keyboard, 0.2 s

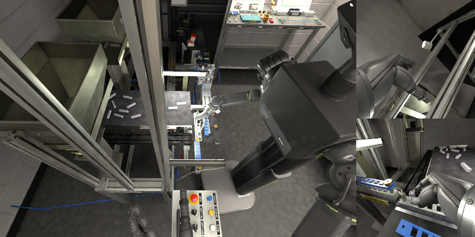R 159 898 528, -6 72 -69, -100 -5 3, 1, tips 13 29 104, 14 50 105, 5 37 56, -8 36 50, -18 34 45. L -22 336 38, -31 -13 94, 84 43 34, 81, tips 13 10 103, 18 -89 104, 3 -89 105, -11 -90 102, -24 -88 86. Base. Camera 1793, 2 83 56, 100 -2 0

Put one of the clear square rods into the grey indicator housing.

R> r1 z3 thumb 0 -4 1 index 0 5 1
